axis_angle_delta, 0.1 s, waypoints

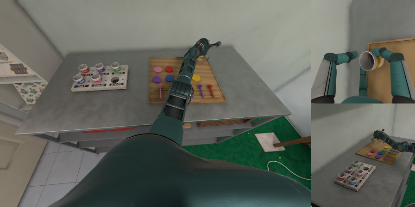R 719 -495 72, 50 -61 -61, -39 47 -79, 44, tips 0 -22 148, 30 17 152, -30 17 152. Base. Camera 98 -15 496, 53 -11 -84, -21 -98 0

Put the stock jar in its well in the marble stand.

position: 0.1 0.0 4.2; gripper: 3.0; thumb: 0.0 0.1 0.1; index: -1.8 -1.0 -0.7; middle: 1.8 -1.1 -0.7
base: 0.0 0.0 0.0
